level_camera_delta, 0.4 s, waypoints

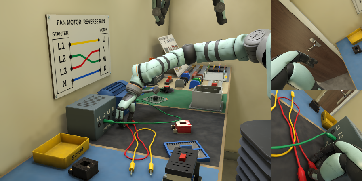R -39 379 887, 0 100 0, -73 0 -68, 11, tips 13 29 103, 20 54 105, 5 51 104. L 82 -1 393, 0 100 0, 100 0 2, 80, tips 13 6 105, 18 -86 105, 3 -86 105. Base. Camera 391, 0 27 96, 100 1 0

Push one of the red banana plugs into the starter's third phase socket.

R498500500500523501499t500500500i500500500m500500500 L500500500t500500500i500500500m500500500
